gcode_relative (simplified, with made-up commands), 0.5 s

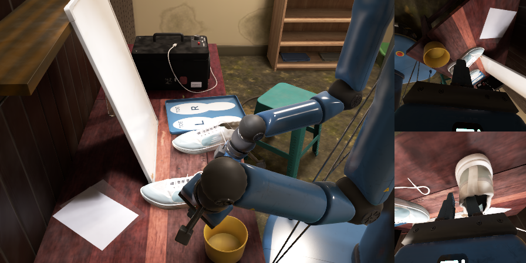R 425 -7 57, 42 6 -91, -12 99 1, 29. L 416 286 231, 31 -38 -87, 82 -35 44, 0. Base. Camera 293 772 825, 19 -78 -60, -97 -25 1

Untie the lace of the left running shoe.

T1 G91 G1 X0.4 Y0.0 Z0.4 A0.0 B0.2 C0.0 S0.0
T2 G91 G1 X0.0 Y0.0 Z0.0 A0.0 B0.0 C0.0 S0.2
